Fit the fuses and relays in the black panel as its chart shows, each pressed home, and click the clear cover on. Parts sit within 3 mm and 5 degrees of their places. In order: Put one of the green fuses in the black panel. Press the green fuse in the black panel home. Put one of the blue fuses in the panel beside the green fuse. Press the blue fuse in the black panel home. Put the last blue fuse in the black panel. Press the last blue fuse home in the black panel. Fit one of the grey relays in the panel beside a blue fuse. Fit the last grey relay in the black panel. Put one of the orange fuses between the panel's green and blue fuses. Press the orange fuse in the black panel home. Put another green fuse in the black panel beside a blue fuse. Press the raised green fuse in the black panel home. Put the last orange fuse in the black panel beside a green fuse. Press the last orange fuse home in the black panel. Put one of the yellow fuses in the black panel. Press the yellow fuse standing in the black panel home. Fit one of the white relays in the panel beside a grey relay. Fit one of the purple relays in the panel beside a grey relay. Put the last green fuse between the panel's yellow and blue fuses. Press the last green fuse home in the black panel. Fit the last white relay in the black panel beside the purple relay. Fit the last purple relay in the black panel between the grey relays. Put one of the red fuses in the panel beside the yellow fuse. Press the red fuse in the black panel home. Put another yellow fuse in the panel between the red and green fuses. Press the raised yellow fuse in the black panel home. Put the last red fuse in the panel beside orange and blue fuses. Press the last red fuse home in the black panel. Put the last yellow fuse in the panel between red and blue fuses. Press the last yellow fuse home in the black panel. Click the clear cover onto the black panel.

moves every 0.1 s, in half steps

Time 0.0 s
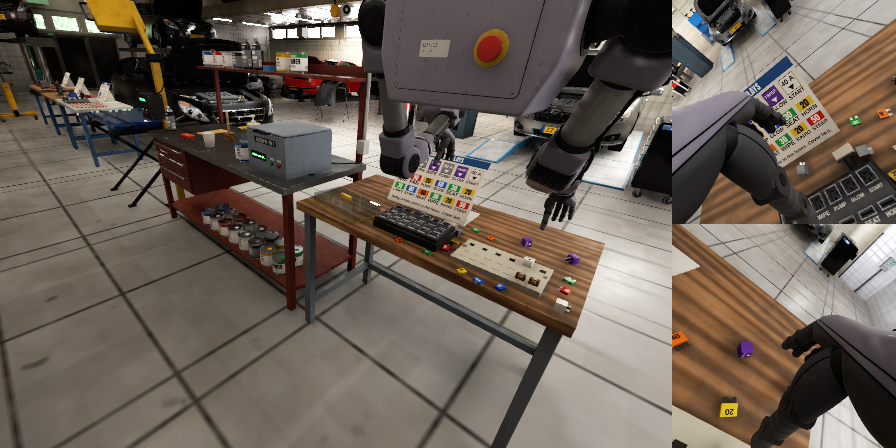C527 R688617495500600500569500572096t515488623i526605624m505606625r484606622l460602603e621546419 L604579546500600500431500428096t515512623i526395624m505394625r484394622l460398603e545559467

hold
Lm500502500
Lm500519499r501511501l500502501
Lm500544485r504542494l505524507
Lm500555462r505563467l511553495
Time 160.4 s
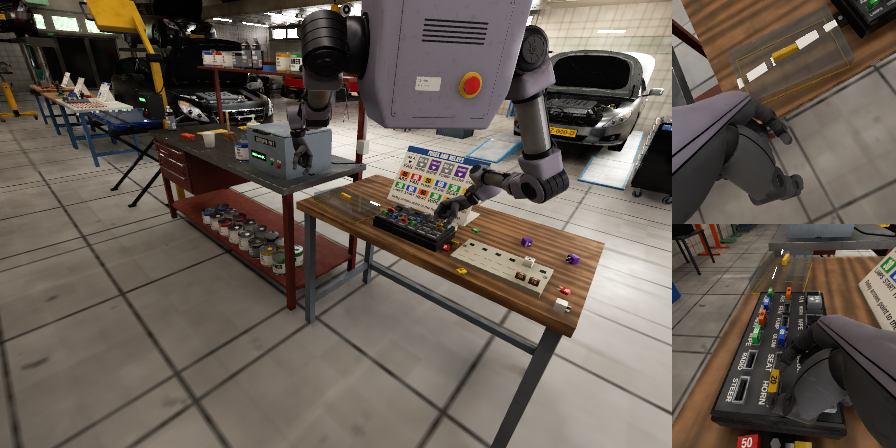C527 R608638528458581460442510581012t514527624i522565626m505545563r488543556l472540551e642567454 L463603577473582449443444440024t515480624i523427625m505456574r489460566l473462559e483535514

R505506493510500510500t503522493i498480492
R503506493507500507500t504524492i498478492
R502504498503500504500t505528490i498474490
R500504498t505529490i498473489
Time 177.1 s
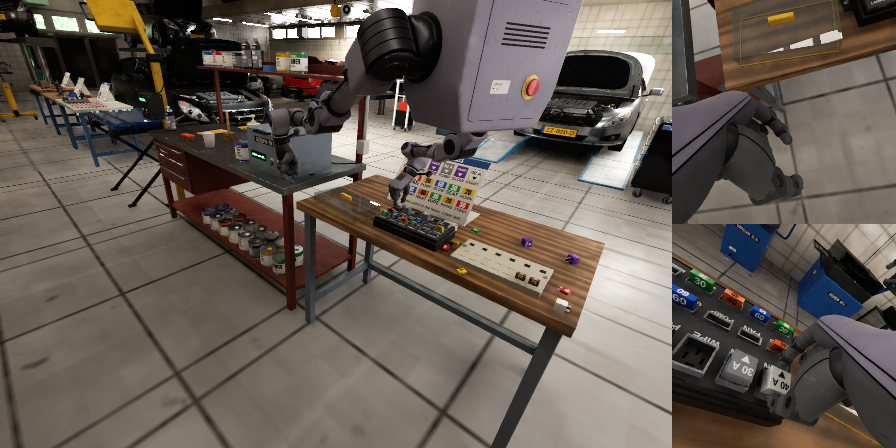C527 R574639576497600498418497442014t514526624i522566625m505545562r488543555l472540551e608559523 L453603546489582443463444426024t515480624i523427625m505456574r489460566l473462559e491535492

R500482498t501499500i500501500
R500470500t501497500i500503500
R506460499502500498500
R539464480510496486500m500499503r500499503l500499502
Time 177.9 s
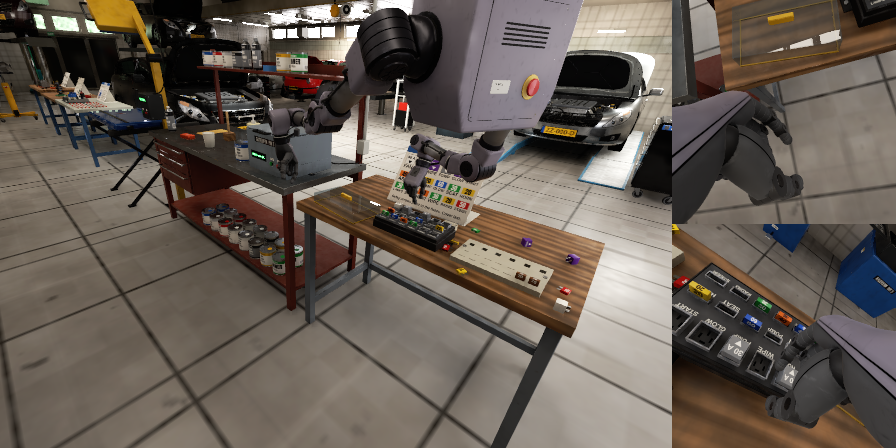C527 R595628566523596516430528434018t515523624i522570626m505543571r489541562l473537557e618573500 L453603546489582443463444426024t515480624i523427625m505456574r489460566l473462559e491535492

R617504441520462453500m500501503r500499504
R617508441515456452500
R617510441511452453500
R619510441509446453500
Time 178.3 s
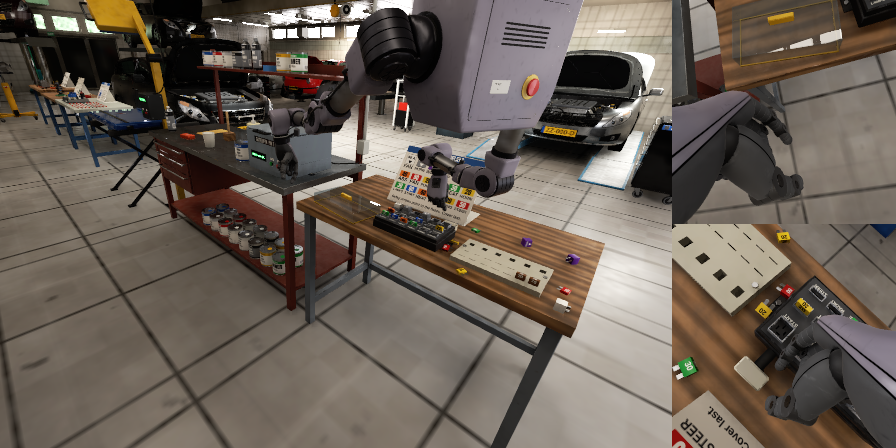C527 R621629554544581539467554423019t515523625i523570626m505544574r489540566l473538559e625577480 L453603546489582443463444426024t515480624i523427625m505456574r489460566l473462559e491535492

R621512440505442454500
R623516438499438453500
R625516439495434454500
R625516441492432457500
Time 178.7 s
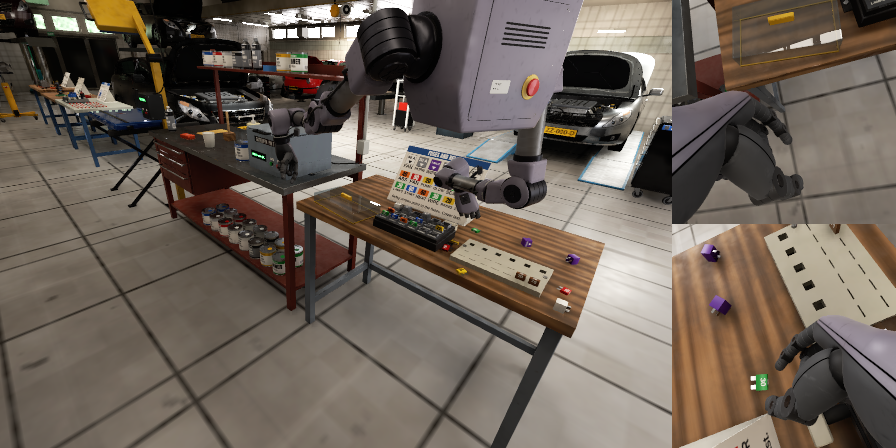C527 R648631542545566560523557421019t515523625i523570626m505544574r489540566l473538559e637575458 L453603546489582443463444426024t515480624i523427625m505456574r489460566l473462559e491535492

R625518441488430459500
R623520442484428460500
R623522442482426461500
R618524447479430465500
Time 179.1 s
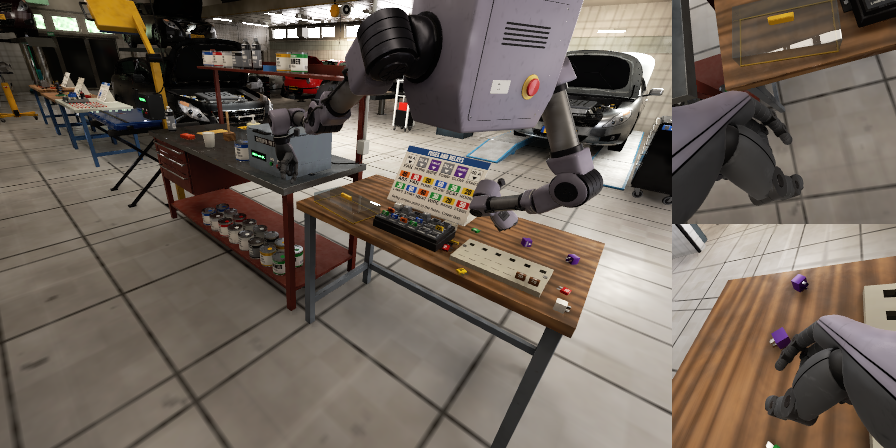C527 R674635530527563573574534443019t515523625i523570626m505544574r489540566l473538559e659563441 L453603546489582443463444426024t515480624i523427625m505456574r489460566l473462559e491535492

R613528450476432468500
R592530460479444474500
R562528472484462483500
R530518486492480491500
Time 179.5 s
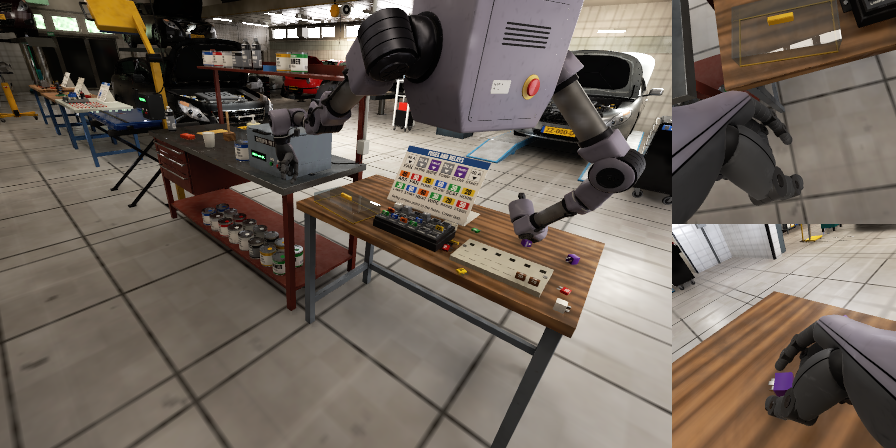C527 R693641522511570571596512474019t515523625i523570626m505544574r489540566l473538559e674552438 L454603546489582443463444426024t515480624i523427625m505456574r489460566l473462559e491535492

hold
hold
hold
R514508497498500500500t500497500i500503500
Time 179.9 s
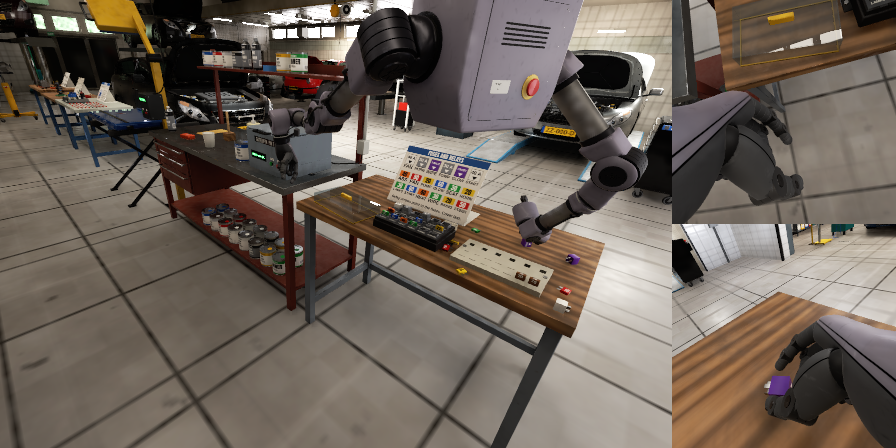C527 R694642521509570570597510477019t515523625i523570626m505544574r489540566l473538559e675551438 L453603546489582443463444426024t515480624i523427625m505456574r489460566l473462559e491535492

R525518493
R520530496500498500500t500498500
R506540497
R498538498
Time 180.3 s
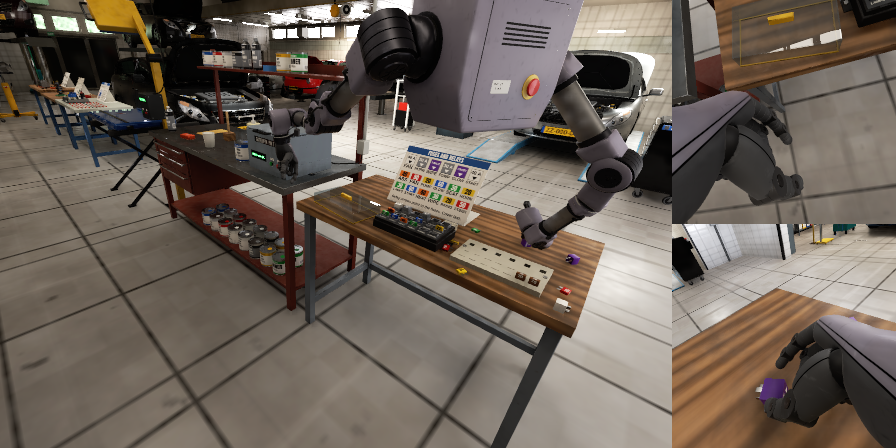C527 R698648520509571570597510478023t515520625i523573626m505544574r489540566l473538559e673554440 L453603546489582443463444426024t515480624i523427625m505456574r489460566l473462559e491535492

R498530500
R502524500
R500518500
R500508498
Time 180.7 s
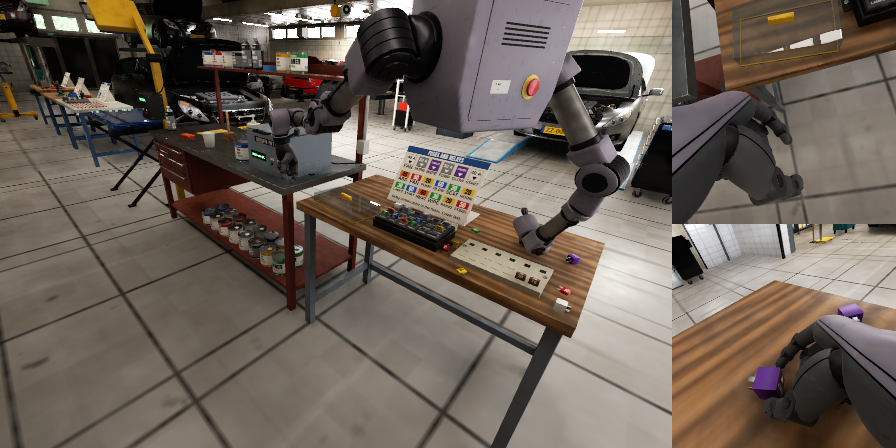C527 R697654520509571570597510478023t515520625i523573626m505544574r489540566l473538559e670557442 L453603546489582443463444426024t515480624i523427625m505456574r489460566l473462559e491535492

R500502500
hold
hold
Rt500505500i500497500
Rt500506500i499493500
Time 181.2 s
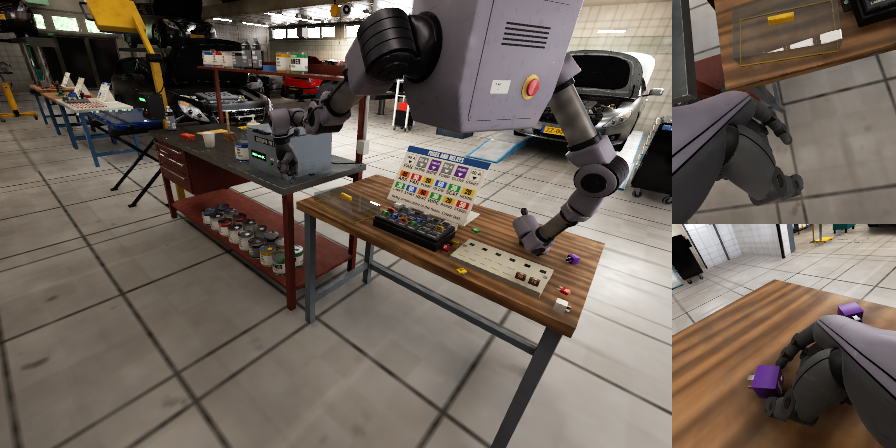C527 R697654520508571570597510478019t515523625i523571626m505544574r489540566l473538559e670557442 L453603546489582443463444426024t515480624i523427625m505456574r489460566l473462559e491535492

Rt500506500i499490500
Rt500505500i500495500
Rt500502500i500499500
Rt501513496i499488496m500500499r500500499l500500499
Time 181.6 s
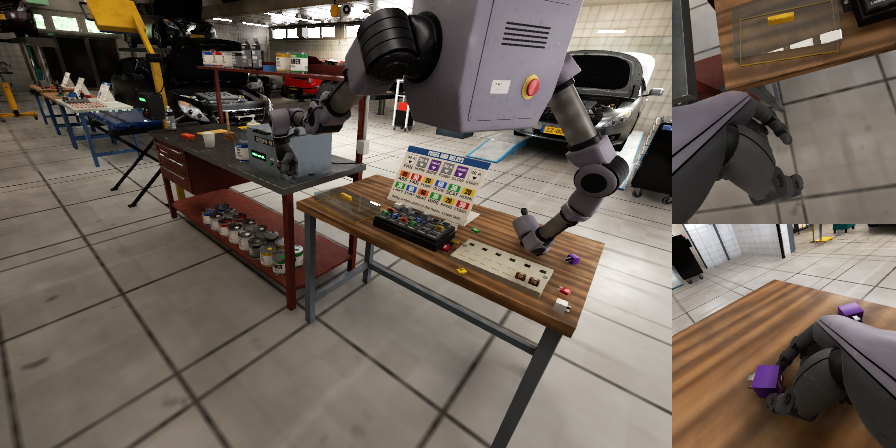C527 R697654520508571570597510478013t515526625i522566626m505544574r489540566l473538559e670557442 L453603546489582443463444426024t515480624i523427625m505456574r489460566l473462559e491535492

Rt502525491i498475490m500500497r500500497l500500497
Rt503532487i497468485
R500498500t505531487m500500497r500500497l500500498
R500492498t506531487i497467484m500500497r500500497l500500498
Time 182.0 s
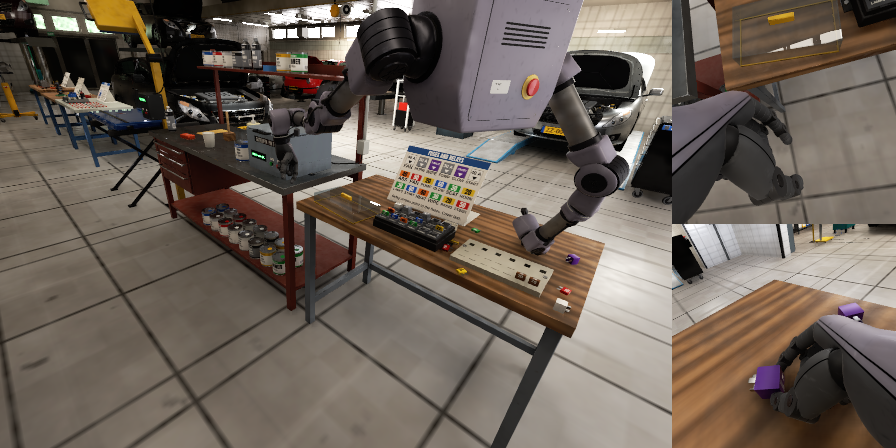C527 R697654520508571570597510478009t511530623i522564625m505544570r489540562l473538556e670557442 L453603546489582443463444426024t515480624i523427625m505456574r489460566l473462559e491535492

R500482498t507530488i497469485m500500497l500500498
R500472500t509528489i498470486m500500497r500500497l500500498
R485466505502512510500t509526491i498472488m500500497l500501498
R456466513507532525500t509524492i498474489m500500497r500501497l500501498
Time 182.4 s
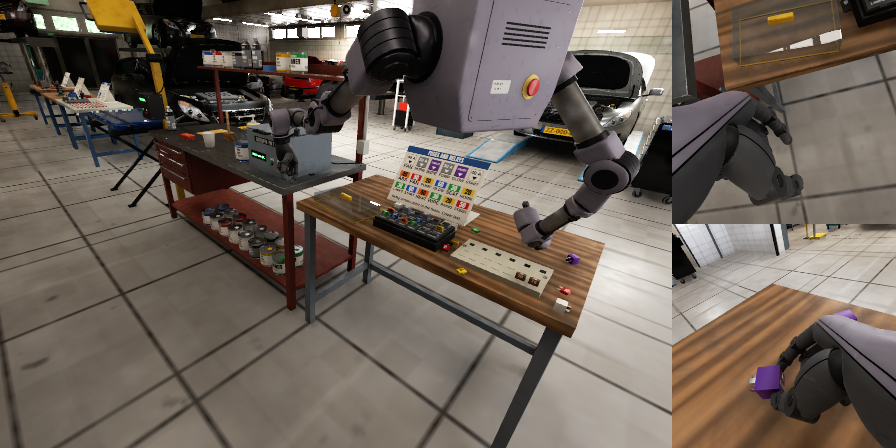C527 R695647520509571570595516472010t512529624i522564625m505544566r489540559l473538554e673554440 L454603546489582443463444426024t515480624i523427625m505456574r489460566l473462559e491535492

R428470520511548539500t508523492i498475490m500500497l500501498
R417474522511554545500t507522493i498477491r500501498l500501498
R413474523507556549500t506521493m500501498r500501498
R413476525506554552500i498478491r500501499l500501499
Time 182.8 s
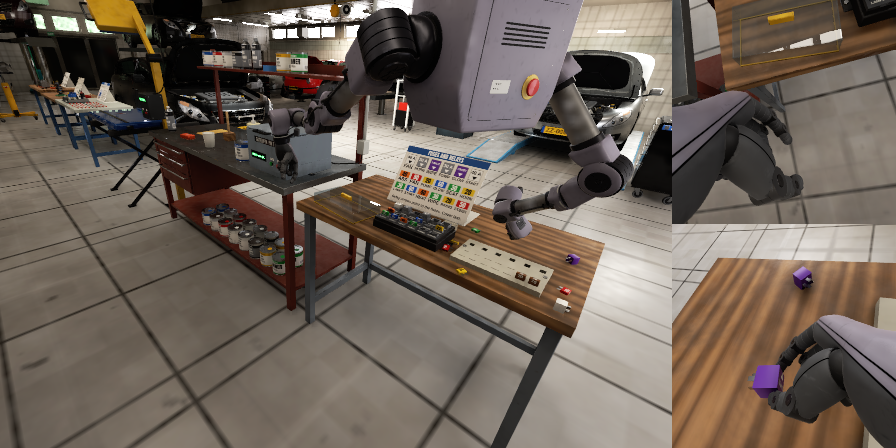C527 R677641525514570571565547441011t514529624i522565625m505544563r488542556l472539551e670556439 L453603546489582443463444426024t515480624i523427625m505456574r489460566l473462559e491535492

R411478525505554556500r500501499
R411478525501552557500i498477491
R413478527497550558500
R413480527495548560500t505523492i498476490
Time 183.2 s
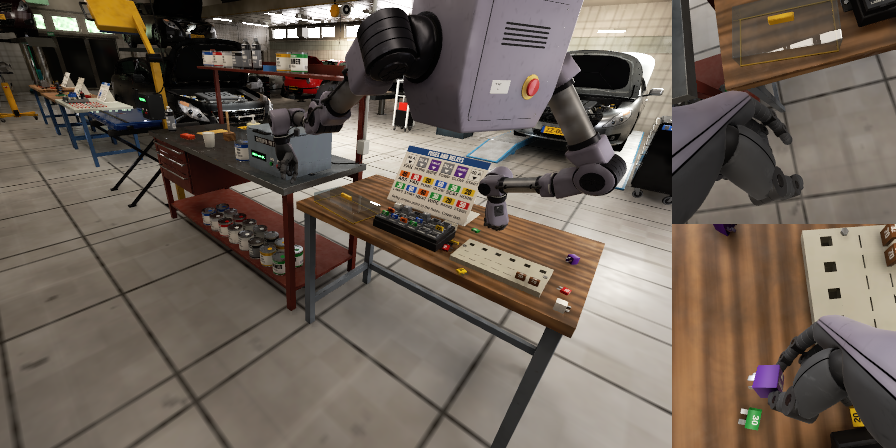C527 R657637530510574566513565425011t515528624i522565625m505545563r488543556l472540551e672558446 L453603546489582443463444426024t515480624i523427625m505456574r489460566l473462559e491535492

R413480527492546563500
R413480527490544565500
R415482526488540565500
R417484524484536566500
